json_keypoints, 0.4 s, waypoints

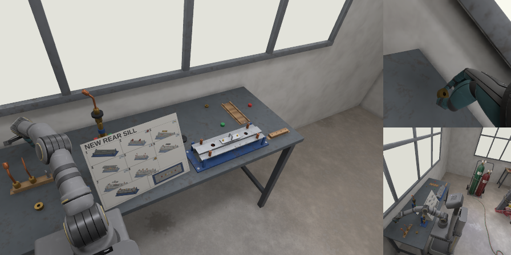R 678 175 83, 1 0 -100, 100 10 1, 10, tips 13 23 105, 13 55 105, 5 37 53. Base. Camera -352 -79 960, 63 -38 -67, -46 -88 7
{"arm": {"points": [676.9, 175.4, 202.8, 663.0, 173.3, 82.7, 692.9, 176.2, 83.0], "thumb": [12.7, 23.4, 104.6], "index": [12.6, 55.0, 105.0], "middle": [5.3, 37.0, 53.1]}, "base": [0.0, 0.0, 0.000]}

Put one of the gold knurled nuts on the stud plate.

{"arm": {"points": [614.6, 204.8, 373.6, 605.6, 203.2, 253.5, 625.5, 205.2, 253.6], "thumb": [13.8, 36.0, 101.4], "index": [14.0, 43.4, 102.3], "middle": [5.2, 37.0, 53.0]}}
